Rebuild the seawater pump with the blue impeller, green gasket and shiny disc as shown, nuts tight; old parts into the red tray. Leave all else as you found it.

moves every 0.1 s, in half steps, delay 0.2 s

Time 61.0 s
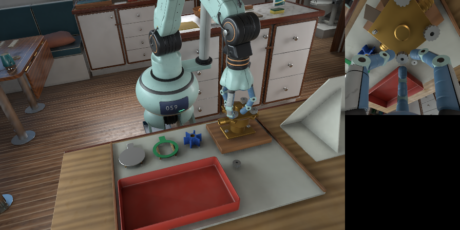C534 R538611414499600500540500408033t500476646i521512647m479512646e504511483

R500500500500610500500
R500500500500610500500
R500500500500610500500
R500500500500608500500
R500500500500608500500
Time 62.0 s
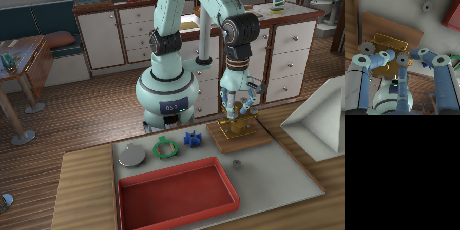C534 R538612414500600500400500497033t500476646i521512647m479512646e504511483

R500504500500546500500
R500502500500516500500
hold
hold
hold
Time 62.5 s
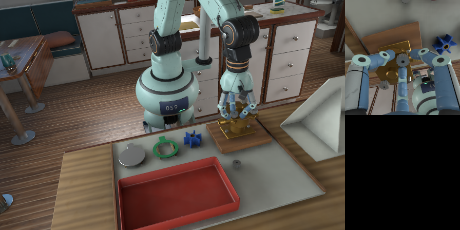C534 R538613414500600500414500552033t500476646i521512647m479512646e504512483

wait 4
Rt500511501i490494500m509494501
R500502500500498500500t500501499i496498498m503498499
R500502500500496500500t500506497i489494495m509494496
R500500500500494500500t500503500i498499499m502499499
R500498500500488500500t500508499i492495497m508495497
R500498500500478500500t500511497i486492494m514492494
R500500500500456500500t500514493i481489489m519489489
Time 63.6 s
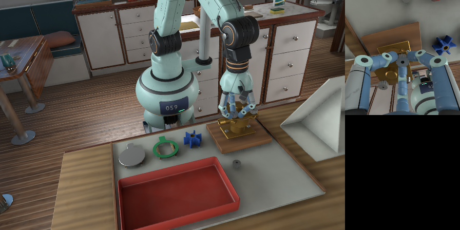C534 R538613414500600500413500549021t500482645i516509646m484509646e504512483

R501500502500430500500i482490490
R501500502500406500500
R500500500500392500500m519491490
R498500501500384500500
R498498501500382500500
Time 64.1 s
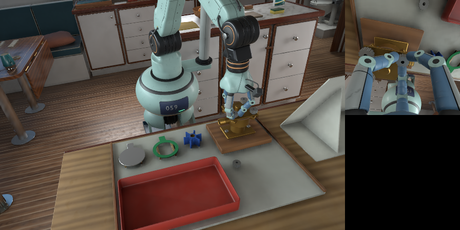C534 R538613414500600500400500499017t500484646i514508646m484508646e504512483

R500498500500382500500
R500500500499382498500
R500500500499382498500
R499498498500384500500
R499500498500382500500
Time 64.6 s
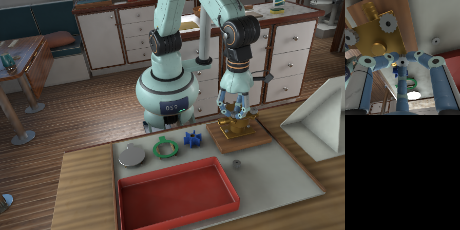C534 R538613414500600500455500411017t500484646i514508646m484508646e504512483

R499500498500382500500
R499498498500382500500
R499500498500382500500
R501500497499382498500
R501498497499382498500i483492491m519492490
